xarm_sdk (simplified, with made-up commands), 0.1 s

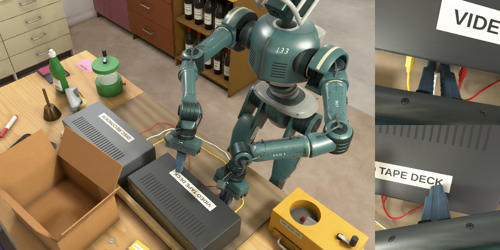R 643 69 122, 37 14 -92, 36 -93 0, 0. L 605 244 58, 30 -2 -96, -5 -100 1, 11. Base. Camera 1202 750 1133, -49 -55 -68, -74 68 -2
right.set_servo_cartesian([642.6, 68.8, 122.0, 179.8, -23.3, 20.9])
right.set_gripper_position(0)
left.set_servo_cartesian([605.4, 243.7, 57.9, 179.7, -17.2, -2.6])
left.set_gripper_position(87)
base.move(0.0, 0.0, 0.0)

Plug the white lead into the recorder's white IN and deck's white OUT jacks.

right.set_servo_cartesian([642.6, 68.8, 121.0, 179.9, -23.1, 20.9])
right.set_gripper_position(2)
left.set_servo_cartesian([606.4, 243.9, 57.9, 179.3, -17.5, -3.1])
left.set_gripper_position(2)
base.move(0.1, 0.0, 0.0)
